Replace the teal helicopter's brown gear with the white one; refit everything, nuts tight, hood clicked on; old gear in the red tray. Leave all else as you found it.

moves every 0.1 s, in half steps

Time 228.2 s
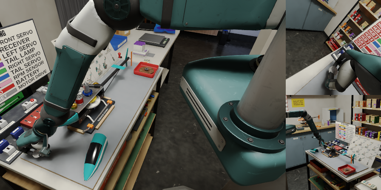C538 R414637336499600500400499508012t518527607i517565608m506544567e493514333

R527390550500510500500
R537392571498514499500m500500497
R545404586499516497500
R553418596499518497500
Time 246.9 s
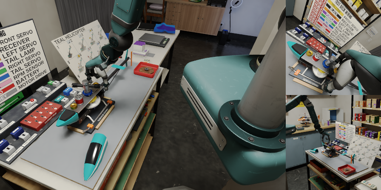C538 R460601392500600500414500551046t515504624i514586625m506544574e518468362

R490500483500494500500i504505500
R486500481i504506500
R498500499500500500500i505507500
R499500502501500498500i505508500
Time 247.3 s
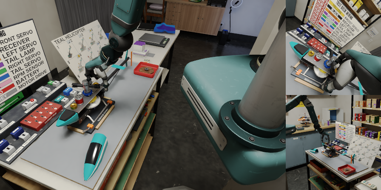C538 R460601391500600500414500551046t515504624i515586626m506544574e518468362

R496500499i504509500
Ri502509499
Ri502510499
R492500497
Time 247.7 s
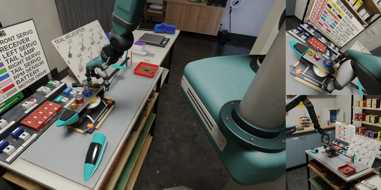C538 R461601392500600500414500551047t515504624i516587626m506544574e518468362

Rt500497500i502513498
R499498497t500495500i502517498
R511496498i501518497
R511478495i501517497
